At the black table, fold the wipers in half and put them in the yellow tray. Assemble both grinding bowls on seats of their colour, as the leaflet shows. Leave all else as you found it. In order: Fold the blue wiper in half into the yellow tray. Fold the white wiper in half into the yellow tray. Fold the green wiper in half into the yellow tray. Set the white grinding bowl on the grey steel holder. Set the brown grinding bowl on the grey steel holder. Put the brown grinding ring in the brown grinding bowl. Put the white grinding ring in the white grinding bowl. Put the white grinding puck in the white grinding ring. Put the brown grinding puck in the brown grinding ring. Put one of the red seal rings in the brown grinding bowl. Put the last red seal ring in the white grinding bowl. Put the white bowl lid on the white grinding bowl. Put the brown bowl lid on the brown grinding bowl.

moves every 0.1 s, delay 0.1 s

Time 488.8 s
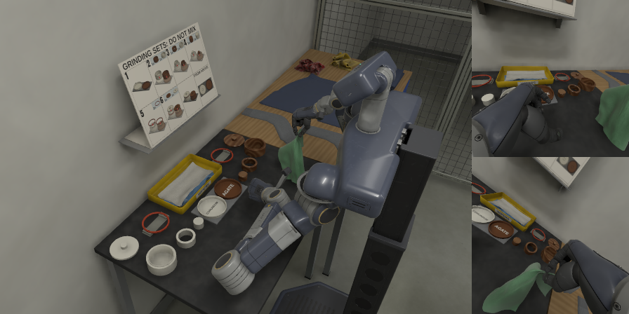C539 R564734578489599503414489549000t515534624i517549624m507545562r490543556l478542551e628754569 L529760523531569566587508451040t515491624i514416626m506456575r490460566l479461560e499731408

R492486489501500501500e504473530 L494496490503501498500
R493488490501500501500e501473526 L494496490503500499500
R495491492501500500500e498481519 L495496491503500499500
Re497491508 L498498494
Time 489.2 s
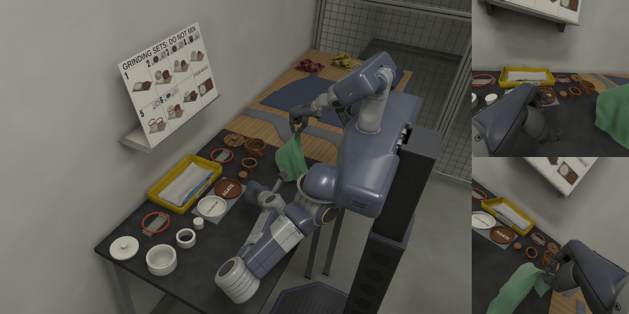C539 R560728574488599505414487549000t515534624i517549624m507545562r490543556l478542551e630743582 L526758519533565569587509451040t515491624i514416626m506456575r490460566l479461560e502727400

hold
hold
hold
hold
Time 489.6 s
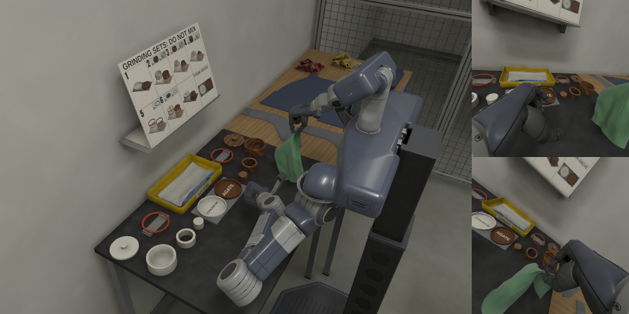C539 R560728573488599505414487549000t515534624i517549624m507545562r490543556l478542551e629741585 L526757518533564569586509450040t515491624i514416626m506456575r490460566l479461560e503726397

hold
L501499500
hold
hold
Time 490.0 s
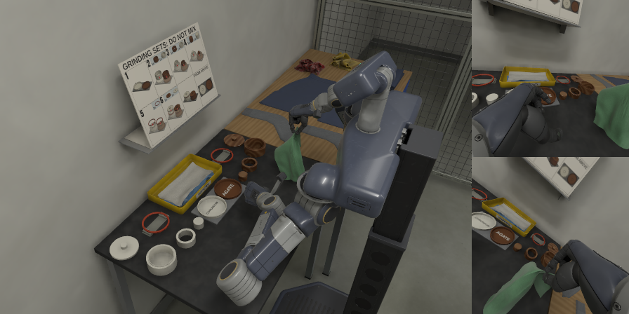C539 R560728573488599505414487549000t515534624i517549624m507545562r490543556l478542551e629741584 L526757519533564569586509450040t515491624i514416626m506456575r490460566l479461560e503726397

hold
hold
hold
hold
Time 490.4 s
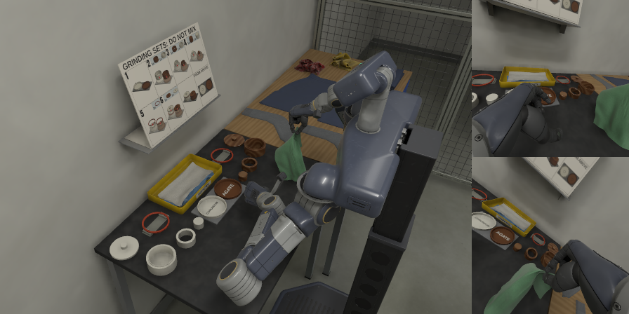C539 R560728573488599505414487549000t515534624i517549624m507545562r490543556l478542551e629741584 L526757519533564569586509450040t515491624i514416626m506456575r490460566l479461560e503726397

hold
hold
hold
hold
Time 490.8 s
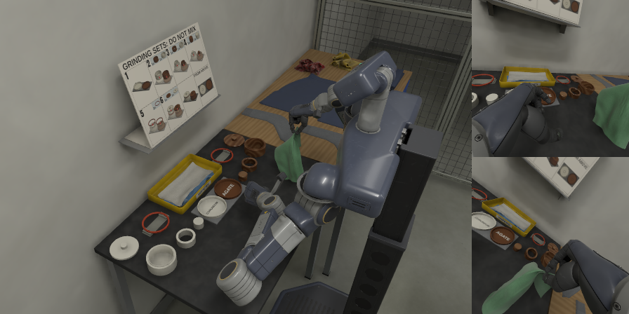C539 R560728573488599505414487549000t515534624i517549624m507545562r490543556l478542551e629741584 L526757519533564569586509450040t515491624i514416626m506456575r490460566l479461560e503726397

hold
hold
hold
hold
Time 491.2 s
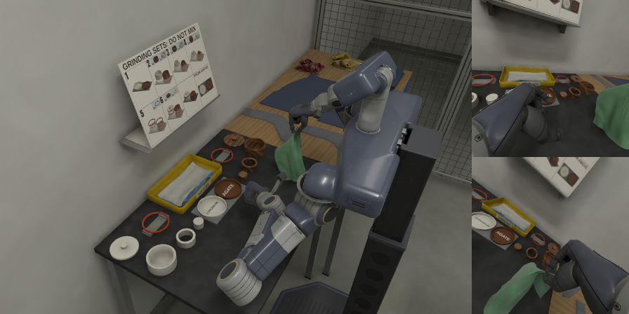C539 R560728573488599505414487549000t515534624i517549624m507545562r490543556l478542551e629741584 L526757519533564569586509450040t515491624i514416626m506456575r490460566l479461560e503726397

hold
hold
hold
hold
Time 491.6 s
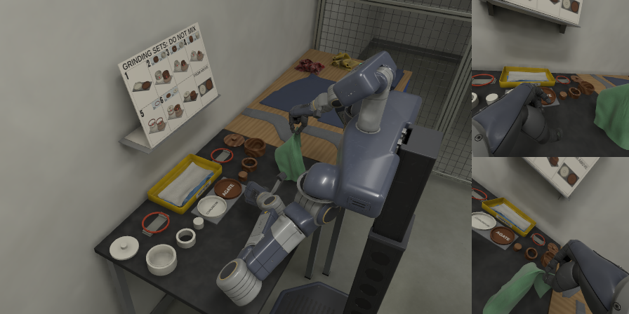C539 R560728573488599505414487549000t515534624i517549624m507545562r490543556l478542551e629741584 L526757519533564569586509450040t515491624i514416626m506456575r490460566l479461560e503726397

hold
hold
hold
hold
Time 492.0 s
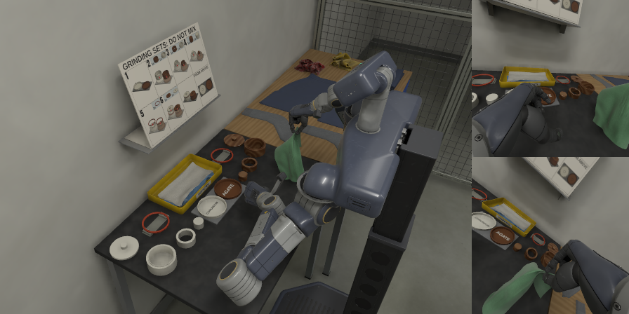C539 R560728573488599505414487549000t515534624i517549624m507545562r490543556l478542551e629741584 L526757519533564569586509450040t515491624i514416626m506456575r490460566l479461560e503726397

R498499499e501497503 L500499497501499500500t500502500i500498500
R494497499501500501500e501491507 L498497495501498499500t500510500i500489500
R490495499501501502500e501485512 L496496492501496498500t500512500i501488500
R487495499500501502500e500480515 L495495491502495498500
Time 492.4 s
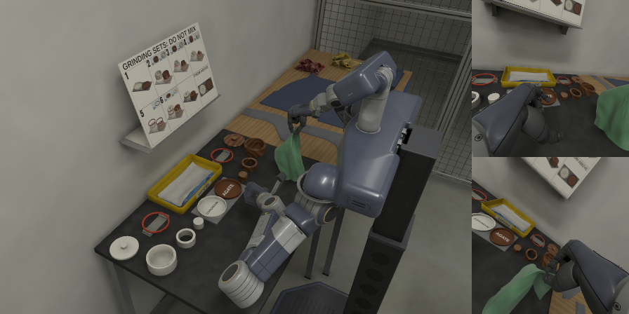C539 R558727573487599506414486549000t515534624i517549624m507545562r490543556l478542551e630739586 L525756517532563571588508452049t515497625i514409626m506456575r490460566l479461560e504726396

R485494498500501502500e498478516 L495495490502495498500
R484494497500501502500e496476516 L495495490502495498500
R483494497500501502500e495475515 L494495490502494499500
R483494497500501502500e494474515 L494495490502494499500
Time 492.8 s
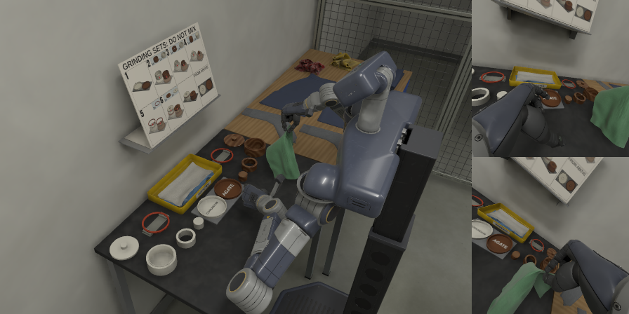C539 R550725573485599506415484551000t515534624i517549624m507545562r490543556l478542551e629729593 L522754513528560575591507460058t515503624i515404626m506456575r490460566l479461560e510726390

R484494496500501502500e493474514 L494495491502495498500
R484494496500501502500e487481511 L494495492502495498500
R484493496501501502500e482487510 L494495492502495498500
R484494495501501502500 L495495493502495498500
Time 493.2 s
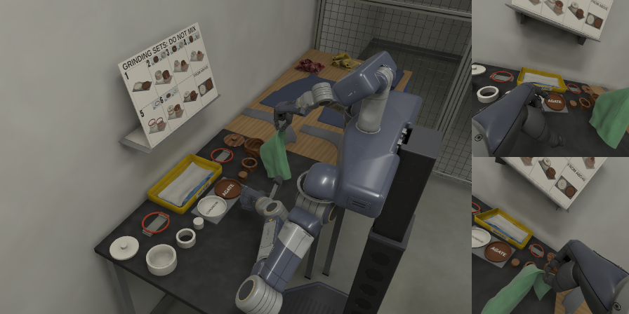C539 R543722571483598506416482552000t515534624i517549624m507545562r490543556l478542551e625718599 L519752510523557579595506468058t515503624i515404626m506456575r490460566l479461560e515726385

R484494495500501502500 L495495494502495499500
R485494495500501502500 L495495494502495499500
R486494495 L496496495502495499500
R486495494500501501500 L496496496502495499500
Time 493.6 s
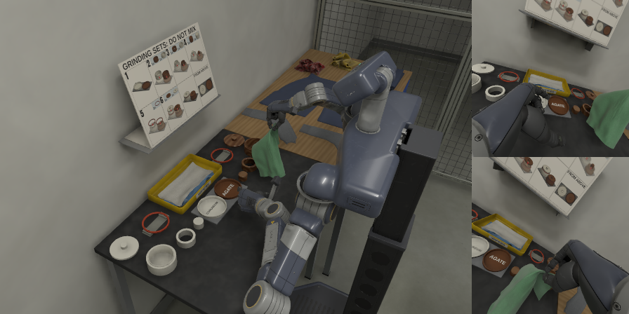C539 R535720569481598507418480553000t515534624i517549624m507545562r490543556l478542551e615714602 L516750508518554582597504476058t515503624i515404626m506456575r490460566l479461560e520727382

R485495494500502501500 L496496497501495499500
R485495493501502501500e481479504 L497496498501495499500
R485495493501502501500e486473505 L497496499502496499500
R486494493e485480503 L497496499502496499500
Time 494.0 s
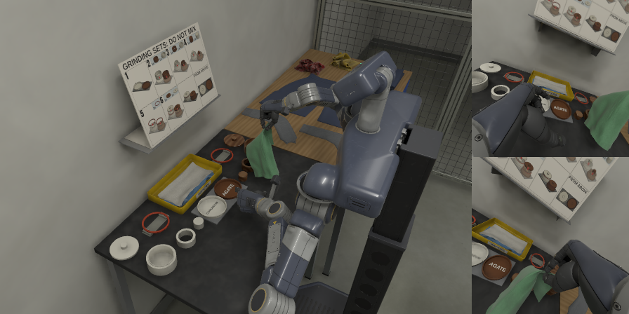C539 R528718567480598508419479555000t515534624i517549624m507545562r490543556l478542551e606708604 L514748507513552584599503483058t515503624i515404626m506456575r490460566l479461560e524730382

R486494492500501501500 L497496499501496499500
R486495491500501501500 L496496499501496500500
R485495492500502501500 L496497500501496500500
R486495492500502501500 L496497500501495499500
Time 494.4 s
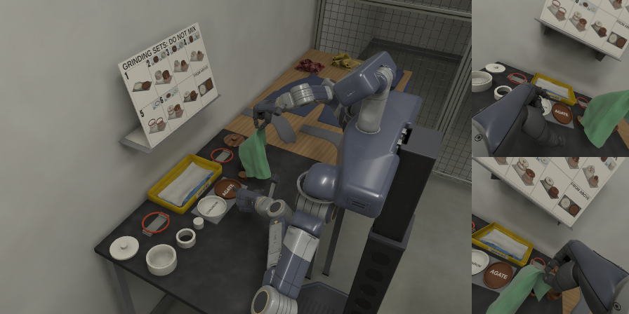C539 R521716563479597508421478557000t515534624i517549624m507545562r490543556l478542551e597701604 L512747507508550586599502489058t515503624i515404626m506456575r490460566l479461560e525732383

R486495491501502501500e483481498 L496496500501495499500
R486495491501502501500e485475498 L496496500501496499500
R486495490e483482495 L496497500501496500500
R486495490500502501500e481488494 L496497501501496500500
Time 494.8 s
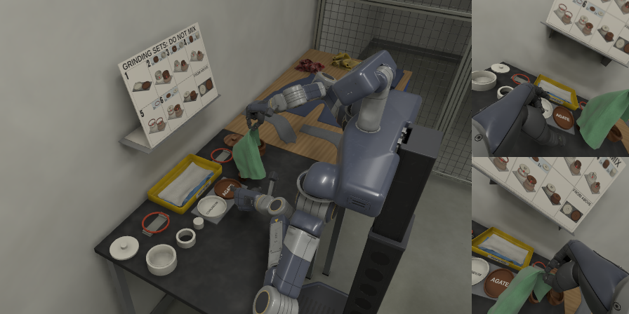C539 R515714560478597510423477559000t515534624i517549624m507545562r490543556l478542551e589694602 L509745507503549587600501496058t515503624i515404626m506456575r490460566l479461560e527736385

R486495490e480492493 L495496502502496500500
R486495490500502501500e480493492 L495497501501496500500
R486496490e483485491 L495497501501496499500
R486495489501502500500e484479491 L495497502501497499500
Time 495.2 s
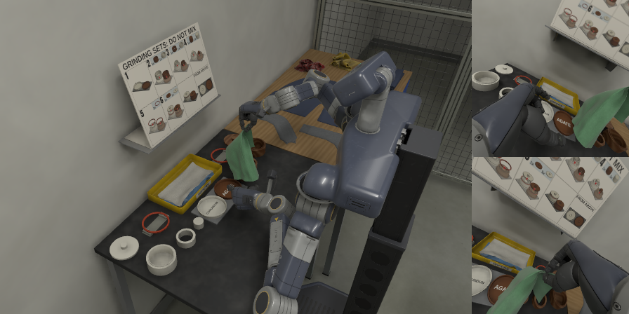C539 R508712555478597510425476561000t515534624i517549624m507545562r490543556l478542551e580689599 L507744508498547588600501502058t515503624i515404626m506456575r490460566l479461560e527740388

R487495489500502500500e484483490 L495497502501497500500
R487495488500502501500 L495497502501496500500
R487496488500502501500 L495497503501496500500
R487496488501502500500 L496498503501497500500
